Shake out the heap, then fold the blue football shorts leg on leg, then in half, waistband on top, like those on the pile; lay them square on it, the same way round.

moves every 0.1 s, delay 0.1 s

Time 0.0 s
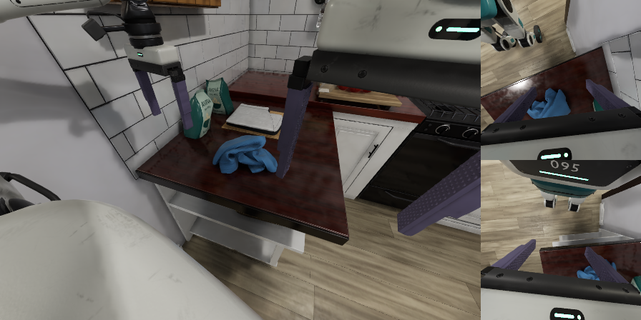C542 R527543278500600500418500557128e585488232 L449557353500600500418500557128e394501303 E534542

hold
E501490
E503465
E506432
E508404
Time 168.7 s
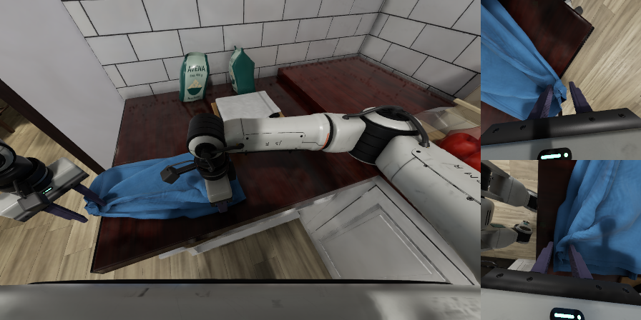C552 R483615298500600500472500596040e558550300 L392615292494600503449500414043e362556223 E500552

hold
hold
hold
hold
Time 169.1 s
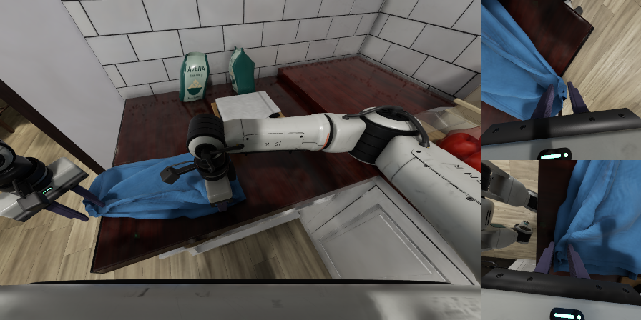C552 R484615298500600500472500596033e558550300 L392614292494600503449500414036e362556223 E500552

R500500500500500500493 L500500500500500500493
hold
R501500499
hold
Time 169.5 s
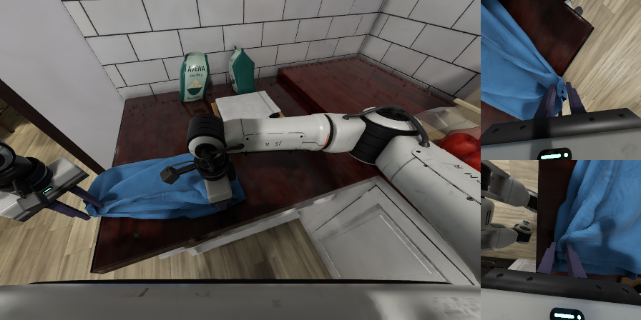C552 R484615298500600500472500596026e559550300 L392614292494600503449500414029e362556223 E500552

hold
R500500500500500500493 L500500500500500500492
hold
hold
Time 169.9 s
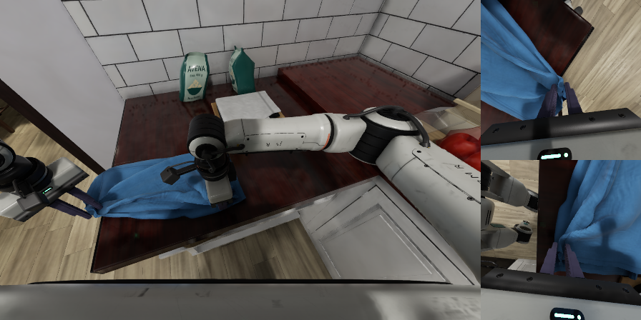C552 R484615298500600500472500596019e559550300 L392614292494600503449500414021e362556223 E500552

hold
R500500500500500500494 L500501500500500500493
R500500499
hold
hold
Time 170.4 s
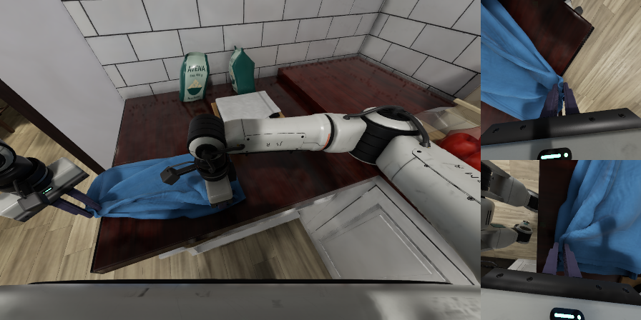C552 R484615298500600500472500596013e559550300 L392615292494600503449500414014e362556223 E500552

R500501500500500500495 L500500500500500500495
hold
R501500499
R501500499500500500495 L500500500500500500495
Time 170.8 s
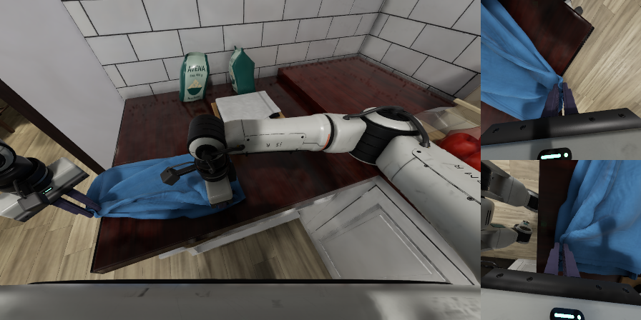C552 R484615298500600500472500596009e559550300 L392615292494600503449500414011e362556223 E500552

R500500500500500500495 L500500500500500500495
R500500500 L500500500500500500495
L500500500500500500495
hold
R500501499499500500490
hold
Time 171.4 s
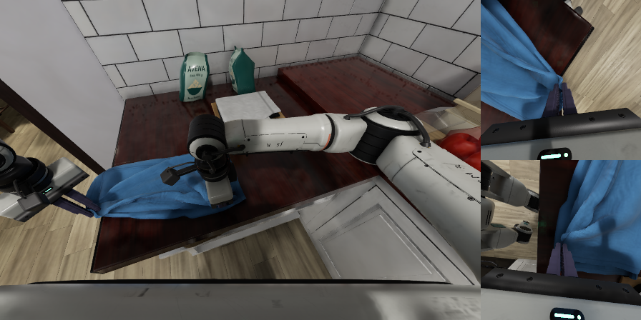C552 R484615297500600500472500596004e559550300 L392615292494600503449500414008e362556223 E500552

hold
hold
hold
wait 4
R501494502 L499494501500503500500
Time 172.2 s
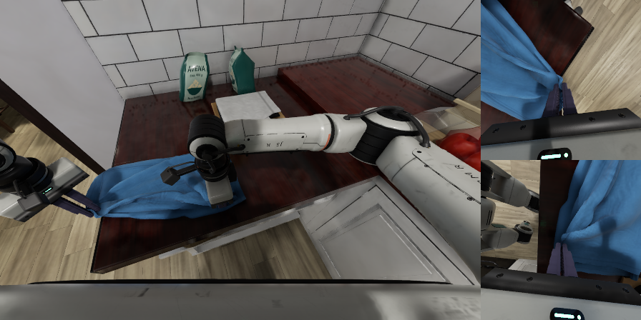C552 R484615297500600500472500596003e559550300 L392615292494600503449500414008e362556223 E500552

R502487503 L497488502500505500500
R502485504 L496486502500506500500
R502485505 L496486502500506500500
R502483508500501502500 L495485504500508500500
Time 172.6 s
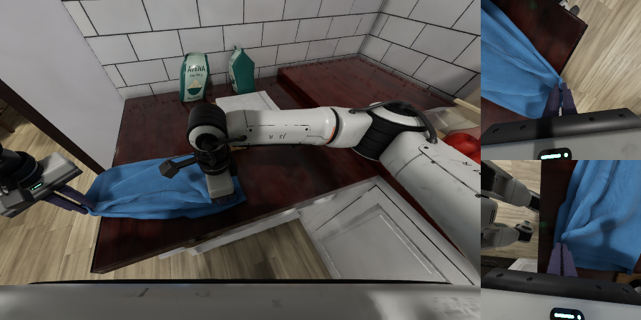C552 R485609299500600500472500596003e560547301 L390609292495600504442500419008e362555223 E500552

R503482512499502505500 L494484507500510500500
R503481513499502506500 L494483508500510501500
R503480514499501506500 L494483508500510501500
R503480513498501506500 L493483508500510500500
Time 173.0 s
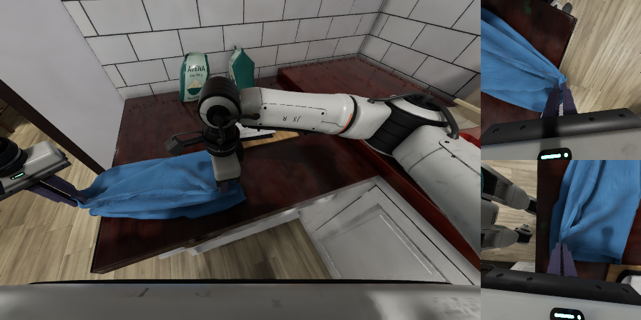C552 R486601304492600498474500597003e566544301 L388602296495600505430499429008e361550226 E500552

R502482513498502505500 L493485507500510500500
R501489508499501503500 L496490504501506500500
hold
L500500500500500500500
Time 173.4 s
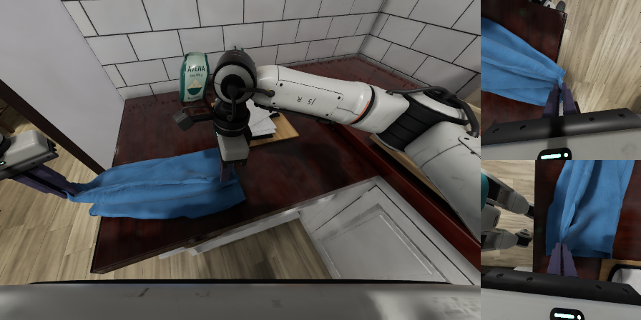C552 R486596308486599496476500597003e569543301 L386597298496600506423500436008e360548226 E500552

hold
hold
hold
hold
R500487509502499500500 L498495506500502498500
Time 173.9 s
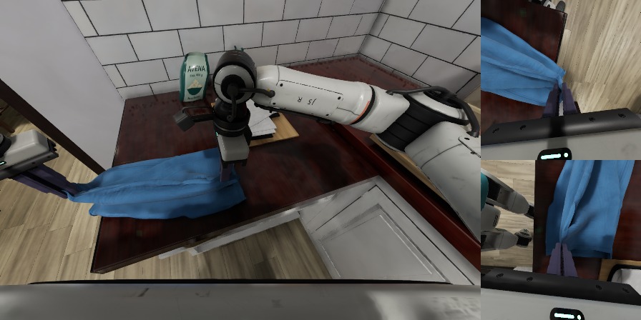C552 R486596308486599496476500597003e569543301 L386597298495600506423500436008e360548227 E500552

R499473518504498501500 L495489513501504496500
R498468520505498501500 L494486516501504495500
R497469520505498501500 L495486515501504495500
R497469520504498501500 L495486515501504495500
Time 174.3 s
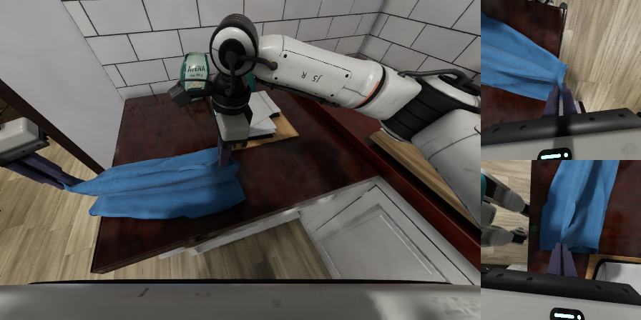C552 R486583316485599502473494596003e567535301 L384592304503600506420506440008e360539229 E500552

R498470520504498501500 L495487515502504495500
R498469520505498501500 L495487514502504495500
R498470521505498501500 L494488514501505496500
R496474526506499502500 L493489517501507496500
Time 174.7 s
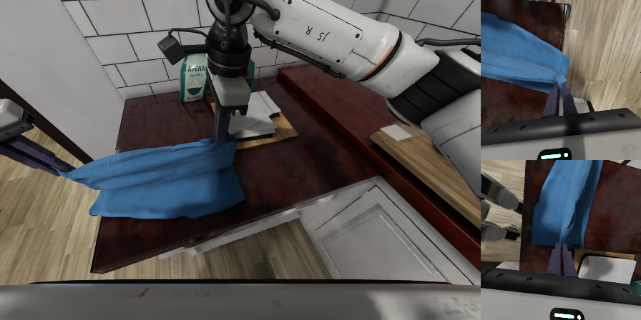C552 R484570325483598508470487594003e565528301 L382586310511599507417514446009e360527232 E500552

R494479532508500502500 L493492519502510496500
R493481534508500502500 L492493520503511496500
R492482534508500502500 L491493519503511496500
R493481534508501502500 L491493519502511496500
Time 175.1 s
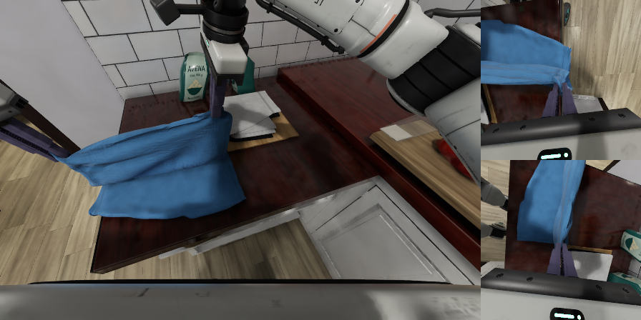C552 R481561339479596517470477592003e560523301 L379582319520598508411522460009e363517238 E500552

R493482535509501502500 L491493519502511496500
R493487538509501502500 L491496520502507498500
R492493539509501502500 L491499520
R492495540509501502500 L491501520
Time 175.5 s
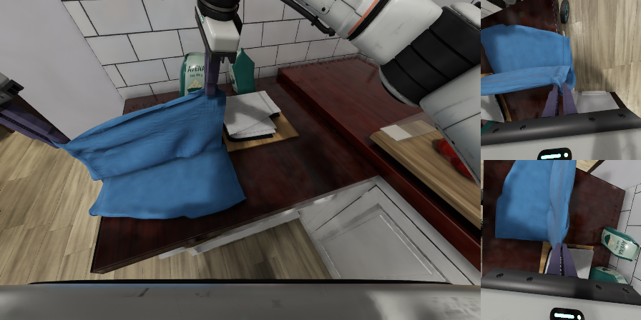C552 R476555354475593528471465589003e554519300 L376580328526596509408527470009e367511247 E500552

R493496538509501501500 L491501519
R497497525506501501500 L493501511
hold
hold
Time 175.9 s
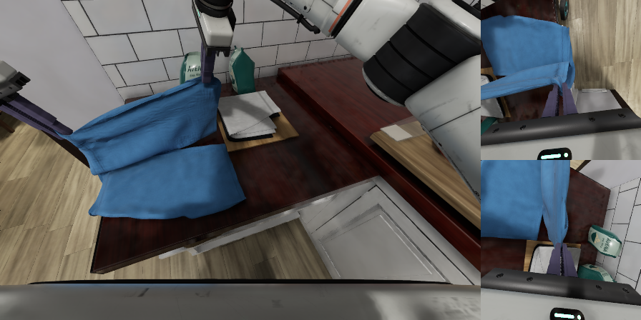C552 R473554364473590534472458586003e549519299 L375579334526596509408527470009e370509254 E500552

hold
R503500503501501499500
hold
hold
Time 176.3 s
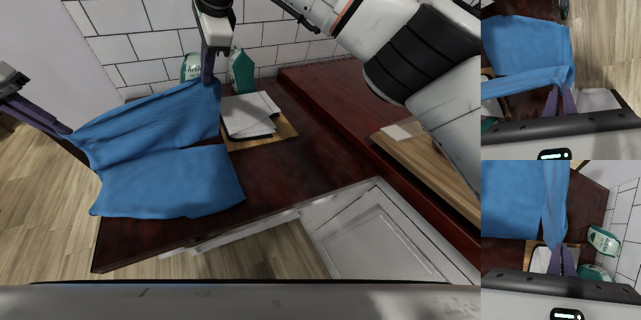C552 R473554364473590535472458586003e549519299 L375579334526596509408527471009e370509253 E500552

R504500502
hold
hold
hold
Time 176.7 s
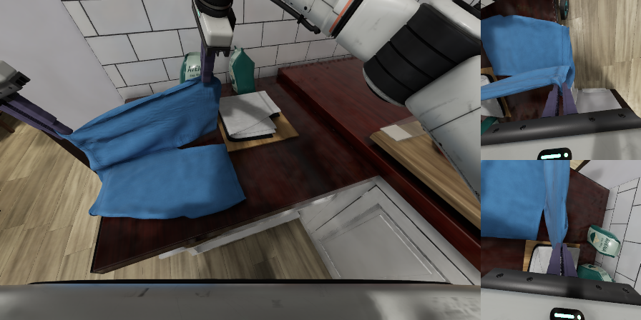C552 R473554364473590535472458586003e549519299 L375579334526596509408527471009e370509253 E500552

hold
hold
hold
hold
